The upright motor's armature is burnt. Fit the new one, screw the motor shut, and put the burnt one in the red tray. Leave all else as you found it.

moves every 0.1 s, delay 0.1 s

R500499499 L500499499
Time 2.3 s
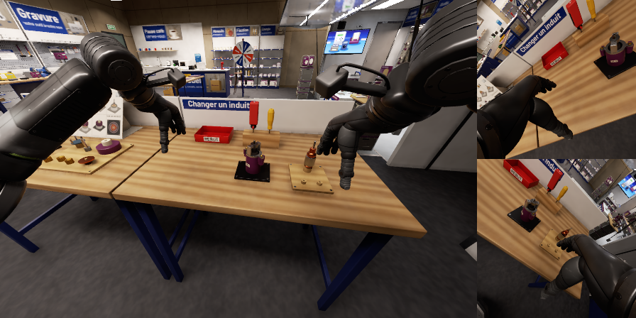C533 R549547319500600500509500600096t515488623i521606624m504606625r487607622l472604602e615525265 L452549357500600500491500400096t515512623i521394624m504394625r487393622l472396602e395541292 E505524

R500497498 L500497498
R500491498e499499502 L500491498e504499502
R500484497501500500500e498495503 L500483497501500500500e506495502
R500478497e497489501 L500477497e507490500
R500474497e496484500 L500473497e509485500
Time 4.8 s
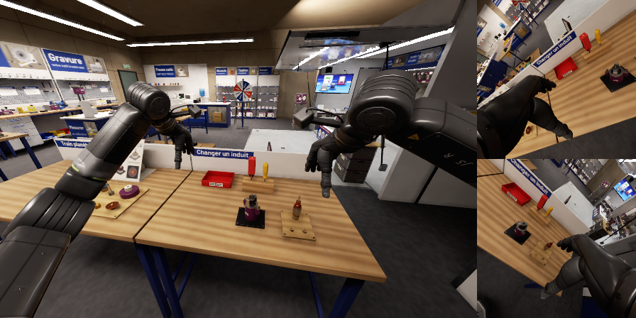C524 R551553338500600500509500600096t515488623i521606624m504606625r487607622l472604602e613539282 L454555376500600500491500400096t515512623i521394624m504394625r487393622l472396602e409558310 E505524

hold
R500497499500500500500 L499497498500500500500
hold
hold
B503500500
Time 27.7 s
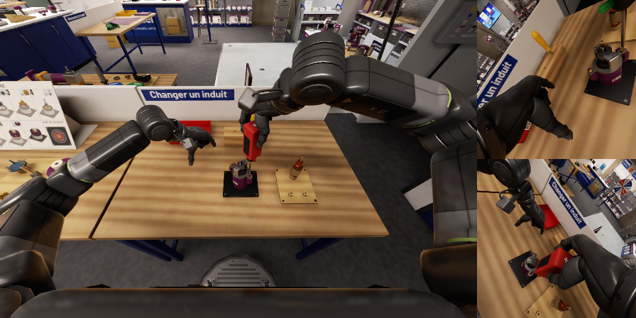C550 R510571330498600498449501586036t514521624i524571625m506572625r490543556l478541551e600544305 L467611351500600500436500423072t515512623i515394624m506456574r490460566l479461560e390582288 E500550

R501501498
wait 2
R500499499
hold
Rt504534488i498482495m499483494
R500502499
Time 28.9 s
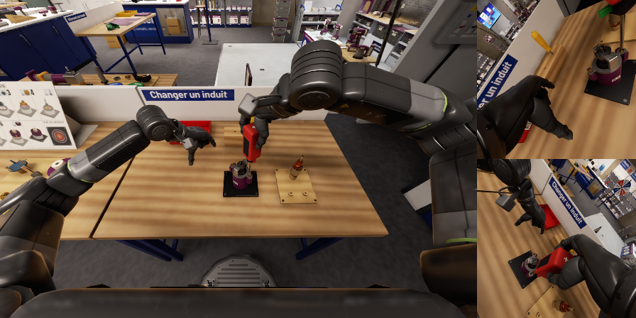C550 R510573331498600498449500586036t515521624i523571625m506572625r490543556l478541551e600545305 L467610352500600500436500423072t515512623i515394624m506456574r490460566l479461560e390582289 E500550

hold
hold
hold
hold
R501507499
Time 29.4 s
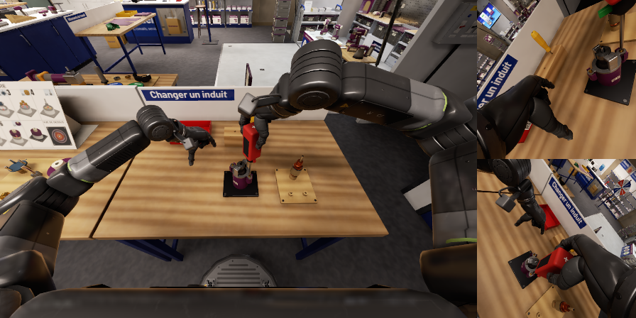C550 R510573331498600498449500586036t515521624i523571625m506572625r490543556l478541551e600545305 L467610352500600500436500423072t515512623i515394624m506456574r490460566l479461560e390582289 E500550

hold
hold
hold
hold
hold
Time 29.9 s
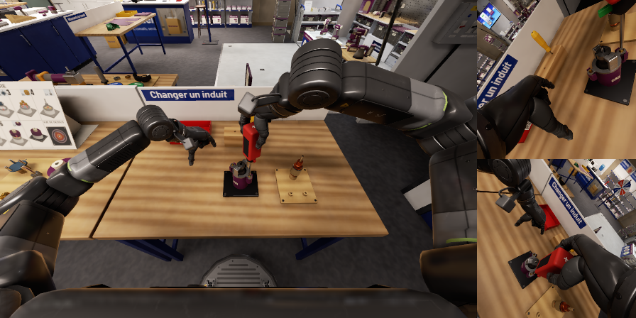C550 R510573331498600498449500586036t515521624i523571625m506572625r490543556l478541551e600545305 L467610352500600500436500423072t515512623i515394624m506456574r490460566l479461560e390582289 E500550

hold
R501506499
hold
hold
hold
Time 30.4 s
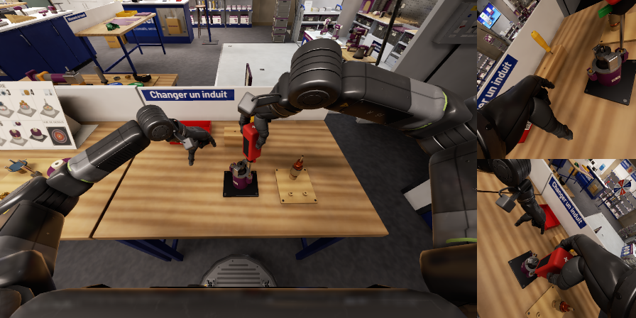C550 R510573331498600498449500586036t515521624i523571625m506572625r490543556l478541551e600545305 L467610351500600500436500423072t515512623i515394624m506456574r490460566l479461560e390582289 E500550

hold
R502506499
hold
R501506499
hold
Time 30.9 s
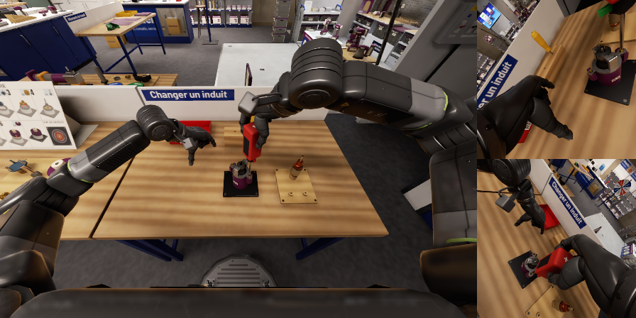C550 R510573331498600498449500586036t515521624i523571625m506572625r490543556l478541551e600545305 L467610351500600500436500423072t515512623i515394624m506456574r490460566l479461560e390582289 E500550

hold
hold
hold
hold
hold
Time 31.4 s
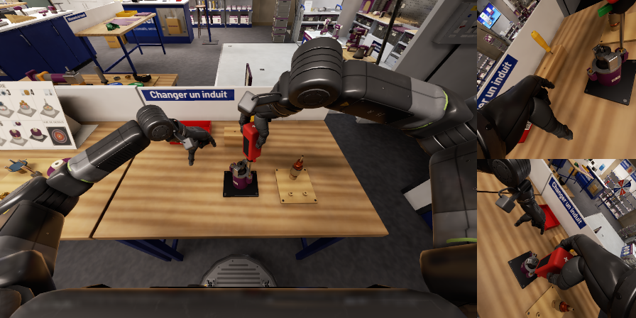C550 R510572331498600498449500586036t515521624i523571625m506572625r490543556l478541551e600544305 L467610352500600500436500423072t515512623i515394624m506456574r490460566l479461560e390582289 E500550

hold
hold
hold
R501507499
hold
